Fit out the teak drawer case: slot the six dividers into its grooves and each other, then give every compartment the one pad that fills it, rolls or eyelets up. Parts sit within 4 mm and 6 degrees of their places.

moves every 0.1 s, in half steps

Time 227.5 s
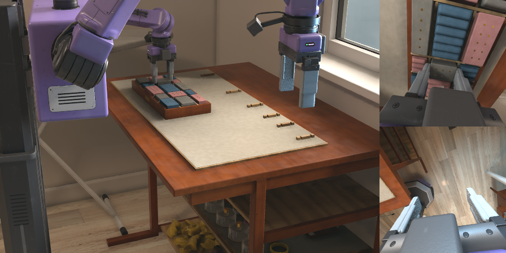C522 R552594518500600500521500402094e480525559 L475657748500600500408500461049e392590745

hold
hold
L500500500498500499510
L500500500498500499509
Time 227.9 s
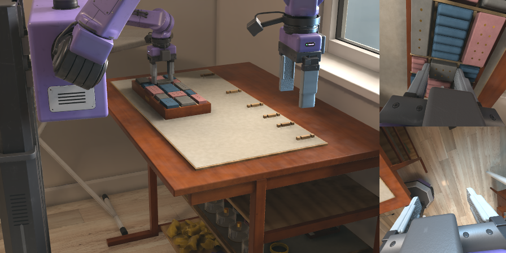C522 R552594518500600500521500402094e480525559 L475658748500600500408500461059e392590745

hold
hold
L500498500
L500482500
L499460502
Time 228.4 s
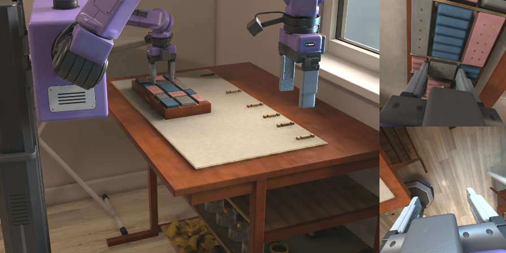C522 R552594518500600500521500402094e480525559 L475657748500600499408500461058e392590745

L490422510
L478394521
L461382539e471496489
L449390550502500501536
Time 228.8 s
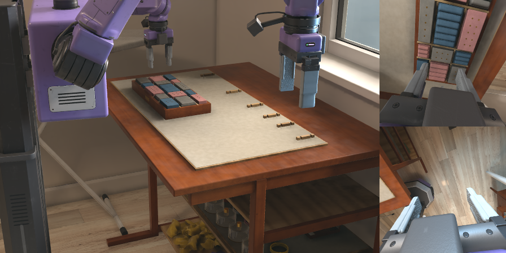C522 R552594518500600500521500402094e480525559 L472641751501600500408501461058e388590744

L451416549
L462442537
L480470522499500502500
hold
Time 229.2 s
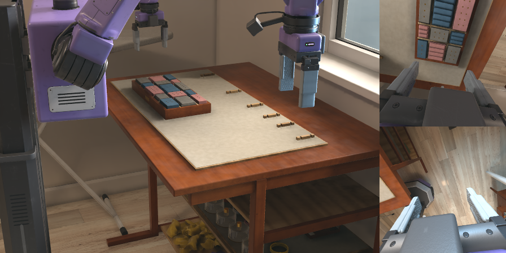C522 R552594518500600500521500402094e480525559 L465629758501600500408501461094e384590742

L498498503
hold
hold
hold
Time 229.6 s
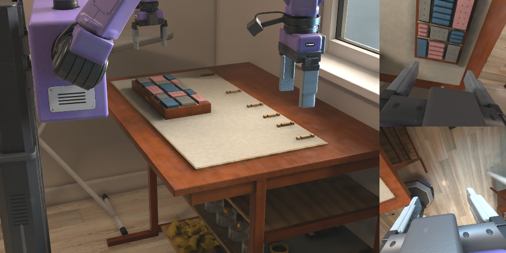C522 R552594518500600500521500402094e480525559 L465629759500600500408500461094e384589742

hold
hold
hold
hold
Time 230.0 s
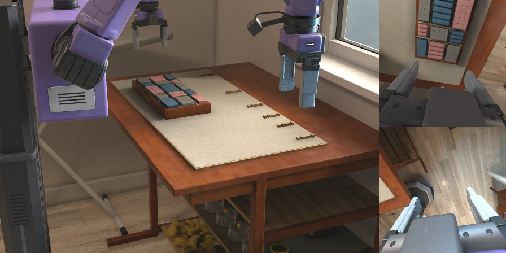C522 R552594518500600500521500402094e480525559 L465629759500600500408500461094e384589742

done
